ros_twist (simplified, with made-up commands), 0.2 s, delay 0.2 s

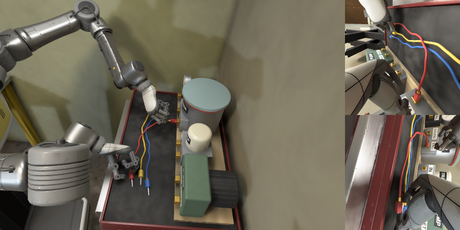R 569 -134 18, 36 -70 -62, 86 51 -8, 15, tips 16 28 122, 18 73 124, 7 47 80, -11 44 71. L 734 101 89, 80 1 -59, 14 97 21, 15, tips 16 -28 122, 18 -73 123, 7 -47 80, -11 -43 71. Base. Camera 602 -544 759, 16 68 -71, 99 -13 10

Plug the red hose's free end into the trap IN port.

right_twist: {linear: {x: -0.006, y: 0.001, z: 0.000}, angular: {x: 0.00, y: 0.00, z: 0.00}}
right_gripper: {position: 0.015}
right_thumb: {thumb_x: 0.000, thumb_y: 0.000, thumb_z: 0.000}
right_index: {index_x: 0.000, index_y: 0.000, index_z: 0.000}
right_middle: {middle_x: 0.000, middle_y: 0.000, middle_z: 0.000}
right_ring: {ring_x: 0.000, ring_y: 0.000, ring_z: 0.000}
left_twist: {linear: {x: 0.000, y: 0.000, z: 0.000}, angular: {x: 0.00, y: 0.00, z: 0.00}}
left_gripper: {position: 0.016}
left_thumb: {thumb_x: 0.000, thumb_y: 0.000, thumb_z: 0.000}
left_index: {index_x: 0.000, index_y: 0.000, index_z: 0.000}
left_middle: {middle_x: 0.000, middle_y: 0.000, middle_z: 0.000}
left_ring: {ring_x: 0.000, ring_y: 0.000, ring_z: 0.000}
cmd_vel: {linear: {x: 0.000, y: 0.000}, angular: {z: 0.00}}
